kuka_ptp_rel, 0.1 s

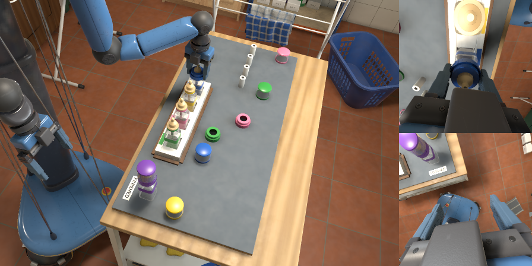R joints -29 -5 138 0 -114 0, 375 -54 1110, 28 16 -95, 48 -88 0, 94. L joints 67 2 107 0 -109 -130, 225 549 978, 0 0 -100, -89 -45 0, 55. Torso joints 831. Base. Camera 985 -129 1950, -44 42 -80, 62 79 7

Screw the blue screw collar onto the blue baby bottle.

L: PTP_REL {A1 0.00, A2 0.05, A3 -0.09, A4 0.02, A5 -0.02, A6 -11.64}
L: GRIP(43.3)
